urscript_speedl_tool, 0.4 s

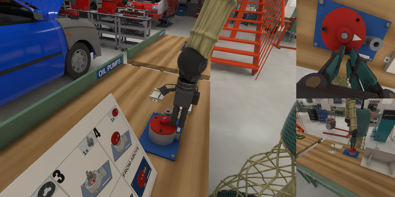R 144 387 452, 0 100 0, 33 0 94, 16. Base. Camera 477, 4 55 84, 100 -8 0

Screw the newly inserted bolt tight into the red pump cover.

speedl(in_tool([0.011, 0.027, 0.000, 0.00, 0.00, -2.25]), a=5)
rq_move(218)
set_base([0.000, 0.000, 0.000])
